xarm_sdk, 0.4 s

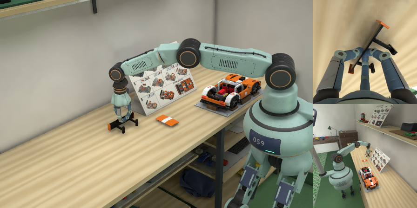R 318 -615 36, 1 -2 -100, 0 100 -2, 2, tips 0 -13 146, 5 4 145, -5 4 146. Base. Camera 1339 641 928, -63 -63 -45, -69 72 -5
arm.set_servo_cartesian([318.4, -615.2, 35.8, -178.8, 0.5, 179.8])
arm.set_gripper_position(9)
arm.move_thumb(0.0, -13.3, 146.0)
arm.move_index(5.4, 4.0, 145.5)
arm.move_middle(-5.1, 4.0, 145.6)
base.move(0.0, 0.0, 0.0)

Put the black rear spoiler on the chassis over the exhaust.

arm.set_servo_cartesian([318.0, -608.5, 72.5, -178.8, 0.5, 179.8])
arm.set_gripper_position(103)
arm.move_thumb(0.0, 7.5, 134.0)
arm.move_index(-18.4, -10.5, 125.7)
arm.move_middle(18.6, -10.6, 125.8)
